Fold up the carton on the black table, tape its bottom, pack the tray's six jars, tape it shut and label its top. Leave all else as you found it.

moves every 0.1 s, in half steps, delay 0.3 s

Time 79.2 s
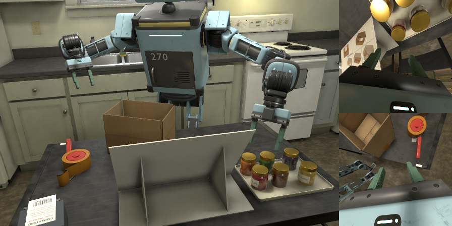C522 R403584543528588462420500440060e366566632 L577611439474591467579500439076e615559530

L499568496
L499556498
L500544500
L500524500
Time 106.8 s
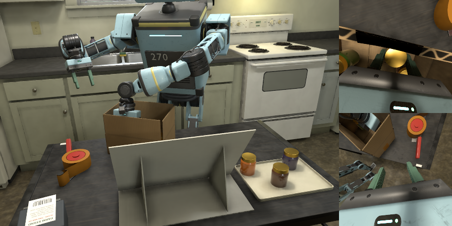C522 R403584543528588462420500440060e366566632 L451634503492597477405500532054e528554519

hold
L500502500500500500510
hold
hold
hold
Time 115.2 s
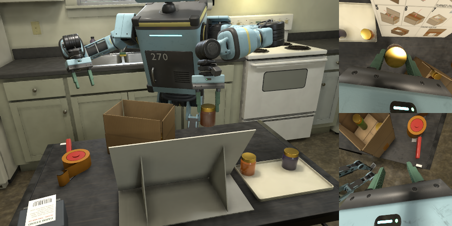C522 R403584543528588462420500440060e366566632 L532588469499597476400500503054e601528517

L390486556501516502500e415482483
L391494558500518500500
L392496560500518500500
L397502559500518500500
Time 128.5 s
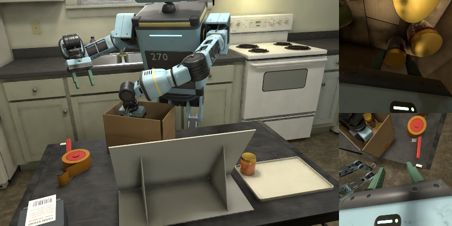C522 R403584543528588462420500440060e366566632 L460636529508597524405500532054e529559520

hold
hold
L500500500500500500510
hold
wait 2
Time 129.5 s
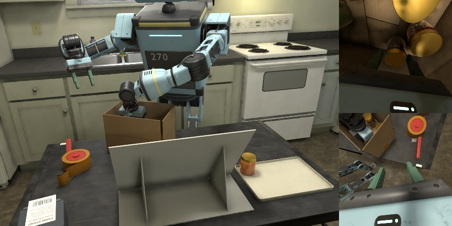C522 R403584543528588462420500440060e366566632 L460636529509597524405500532064e529559520

L507378490
L508376487
L519388481500496500500
L537416473500488500500
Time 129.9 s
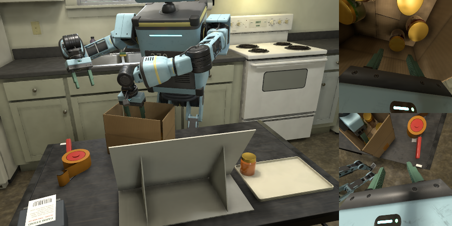C522 R403584543528588462420500440060e366566632 L461615528508597524405500532064e532548516

L560448460502476499500
L585480447502464499500e598484475
L599502439500458500500e616494479
L605510437500456500500e622502487
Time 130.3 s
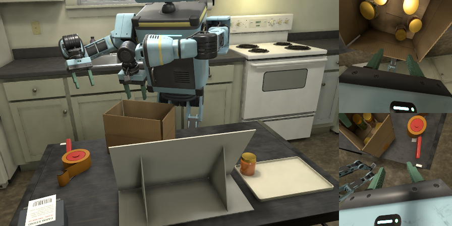C522 R403584543528588462420500440060e366566632 L465592524507597524404500528064e538536512

L606510439500456500500e619504497
L607512436500454500500e616506506
L604510436500456500500e608504515
L605514437502456499500e600506521
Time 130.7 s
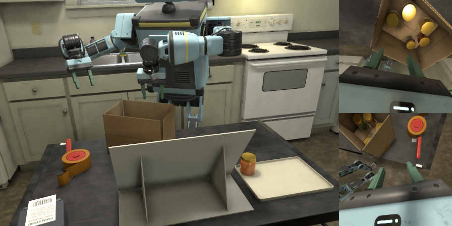C522 R403584543528588462420500440060e366566632 L486590512499597525400500498064e562534508

L605520437502456499512e593508526
L603526434500456500500e586510529
L600528434500458500500e574510530
L601532435500460500500
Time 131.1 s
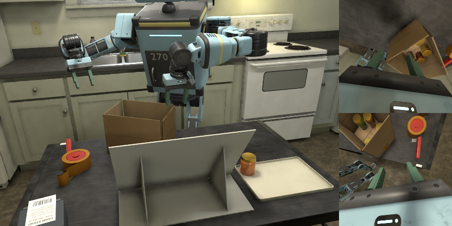C522 R403584543528588462420500440060e366566632 L509592498491597524407500464064e587535512

L600534434500460500500
L600536434500460500500
L600536434499458498500
L600538434499458498500
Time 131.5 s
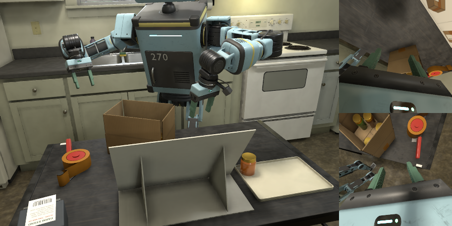C522 R403584543528588462420500440060e366566632 L532599484483596520423500436076e603538518

L599536435500460500500e518508514
L594534438500462500500e510506507
L576528449499468498500
L546520471499482498500
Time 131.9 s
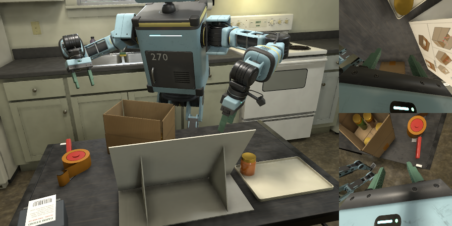C522 R403584543528588462420500440060e366566632 L555607470478597514447500415076e612541523

L518504487
L503502498500498500500
hold
hold
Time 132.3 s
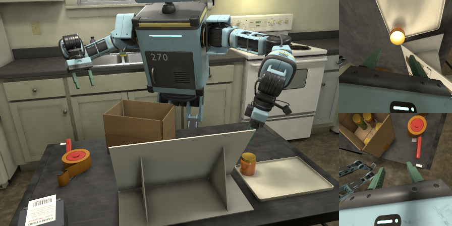C522 R403584543528588462420500440060e366566632 L571613459475597509467500405076e613543524

hold
L500528500
L499558498
L499574498
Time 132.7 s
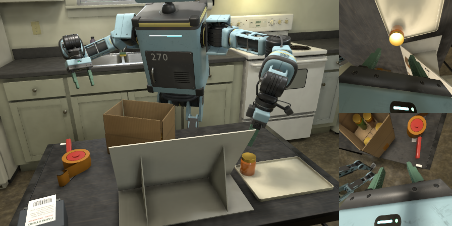C522 R403584543528588462420500440060e366566632 L572613459475597509468500405076e613543524

L498568497
L499554498
L498542501
L500536500
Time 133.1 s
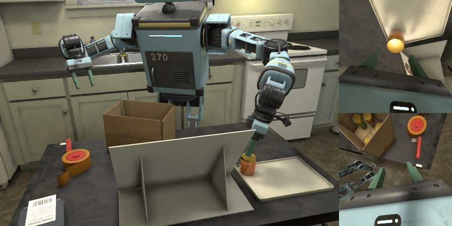C522 R403584543528588462420500440060e366566632 L571625459475597509468501405076e610548523

L500532500
L500520500
hold
hold
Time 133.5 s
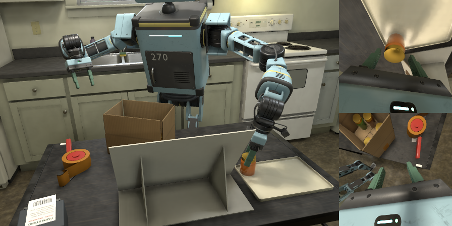C522 R403584543528588462420500440060e366566632 L571635459475597509468500405076e607553522

L500500500500500500460
L500500500500500500460
L500500500500500500460
L500500500500500500460
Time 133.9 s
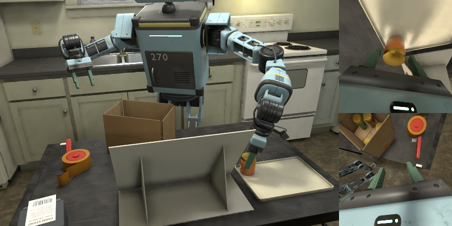C522 R403584543528588462420500440060e366566632 L571636459475597509468500405076e606554522

L500500500500500500490
L500500500500500500490
L500500500500500500490
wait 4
L500446500
L498392501
L488372507e533438511
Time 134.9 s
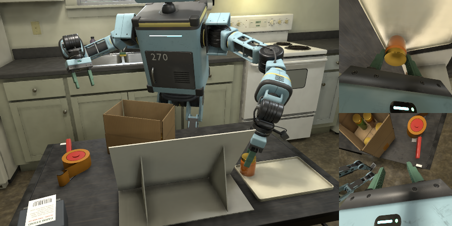C522 R403584543528588462420500440060e366566632 L571636459475597509468500405054e606554522

L474388519500504500500
L455408533500522500500
L437428549500538500500
L420440559500546500500
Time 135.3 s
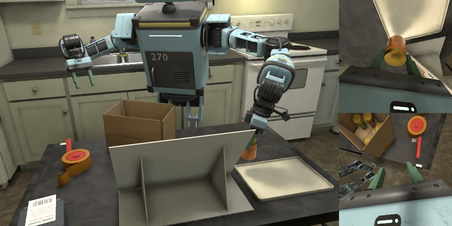C522 R403583543528588462420500440060e366566632 L570616460475597508468500405054e612545524

L410446567500546500500
L405450570500546500500e474480482
L405450570501548502500e467478479
L405450570501548502500e457478475
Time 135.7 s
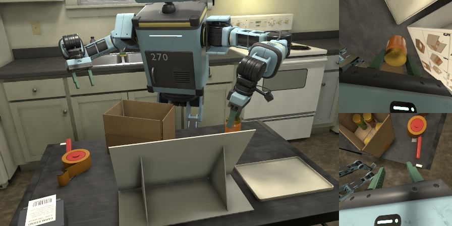C522 R403584543528588462420500440060e366566632 L555600471479597514443500418054e613539524

L407452569502546499500
L407454569502546499500
L404456568500546500500
L403466567500548500500
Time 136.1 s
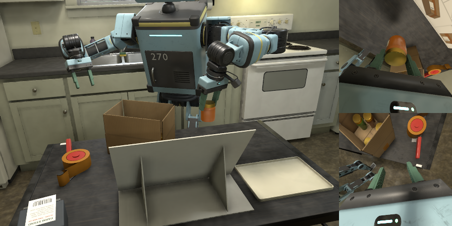C522 R403583543528588462420500440060e366566632 L534590486485597521418500443054e606535520

L400478566501550502500e407484472
L398488563501552502500e398488476
L396496562500554500500e388494483
L396500562500554500500e384498491
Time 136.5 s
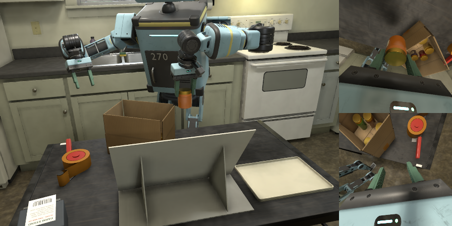C522 R403584543528588462420500440060e367566632 L512582501494597525403500477054e591531513

L404508558500550500500e387502499
L433534547500536500500e420518502
L464562532501522502500e457532502
L493590515501510502500e490546500
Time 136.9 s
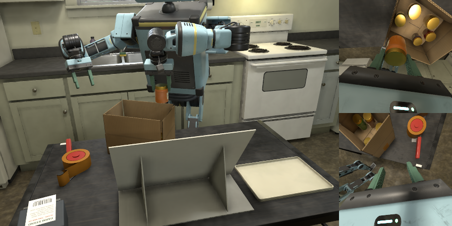C522 R403584543528588462420500440060e367566632 L489581514505597525402500518054e566529509

L512604506e507554500
L514608505e511556502
L511608504e505554504
L507602502
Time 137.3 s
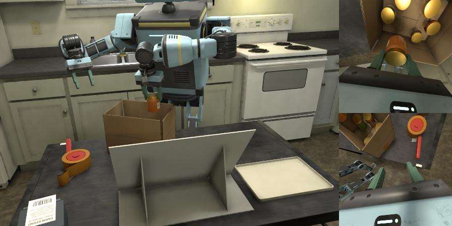C522 R403584543528588462420500440060e366566632 L483597520509596525405500532054e554536509

L503596500
L499584498
L500570500
L500548500
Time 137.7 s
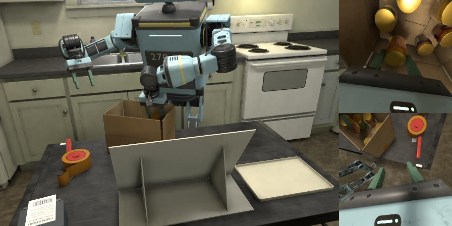C522 R403584543528588462420500440060e366566632 L485620521509596525405500532054e555548510

L500532500
L500516500
L500506500
hold
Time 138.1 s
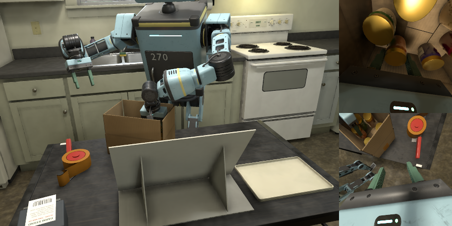C522 R403584543528588462420500440060e366566632 L485634521509596525405500532054e553557512

hold
L500498500
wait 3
L500500500500500500510
hold
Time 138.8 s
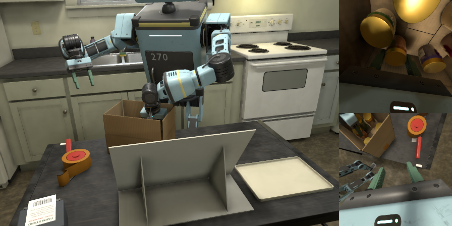C522 R403584543528588462420500440060e366566632 L485636521509597525405500532054e553558512

hold
hold
L500482500
L499434498
L496390498
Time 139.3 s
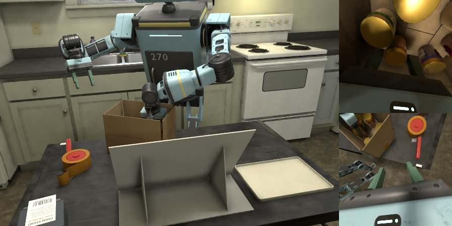C522 R403584543528588462420500440060e366566632 L485636521509597525405500532064e553558512

L492376496
R505500504504508495460 L489376496500500500500
R519502509511524482460 L486376495
R530502513517538470460 L489384496501502504540
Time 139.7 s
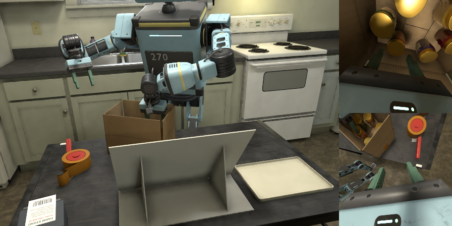C522 R403584543528588462420500440060e366566632 L484622521508597525405500532064e555551510

R532502513521544467463 L496404495503504515540e525454497
R534500512521546467500 L501422494507508530539
R534500512521546467500 L501442494509512546500
R535502514521546467500 L504456495512514556500
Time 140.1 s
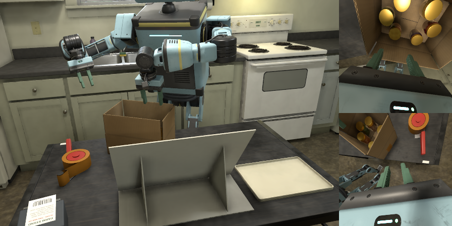C522 R406584545533587464412515454023e367567632 L482596520507597524405499532071e555538509

R535502514519544466500 L506458495511516559500
R534500512519544466500 L508456497511516559500
R531500512521546467500 L509454498511516559500
R531500512521544467500 L510462497510512550500
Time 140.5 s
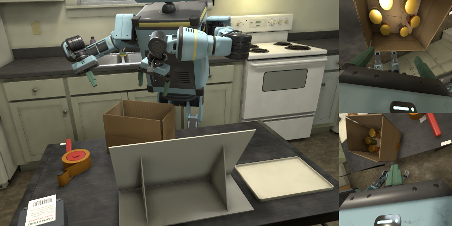C522 R414584548542584465409541491000e368568634 L482582518479593530414468539110e570538509

R530500510519542469500 L506480498506506525500
R524500509515534474500 L500494500503502508500
R514500505509520486500
R507500502505508494500
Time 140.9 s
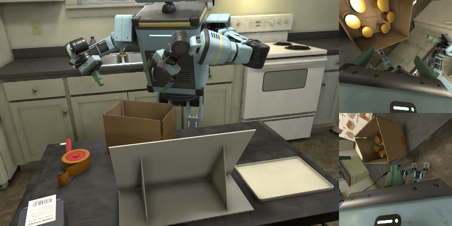C522 R421584551550578462426561528000e368569639 L484572518446574540440433544110e587547512

hold
hold
hold
hold
